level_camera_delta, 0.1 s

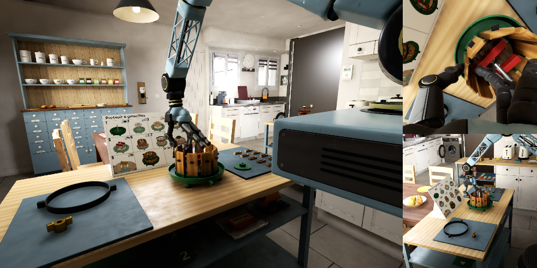R -97 228 877, 7 100 -2, 90 -7 -44, 26, tips 0 -26 176, 30 122 159, 0 23 178, -30 125 157. Camera 360, 0 19 98, 100 2 0

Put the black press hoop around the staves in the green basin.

R500497500500500500499t500500500i500503497m500500500r500500500
